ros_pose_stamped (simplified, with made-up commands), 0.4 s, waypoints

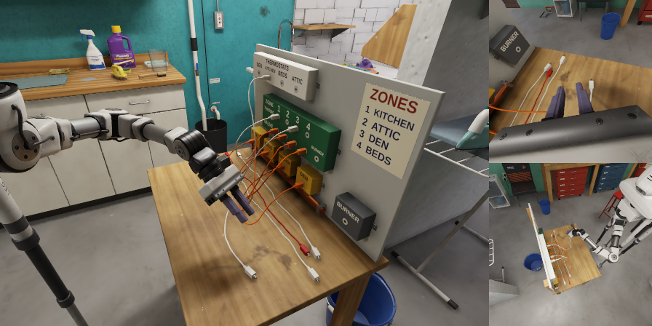R 697 -162 132, 40 -64 -66, -85 -53 0, 22. Base. Camera 494 -615 585, 34 78 -52, 91 -40 0
pose: {position: {x: 0.6968, y: -0.1623, z: 0.1320}, orientation: {x: 0.794, y: -0.444, z: 0.364, w: 0.200}}
gripper: {position: 0.0219}
base: {forward: 0.0000, left: 0.0000, turn_left: 0.000}

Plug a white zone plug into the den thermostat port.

pose: {position: {x: 0.6699, y: -0.2131, z: 0.0473}, orientation: {x: 0.729, y: -0.545, z: 0.332, w: 0.249}}
base: {forward: 0.0002, left: 0.0000, turn_left: 0.000}
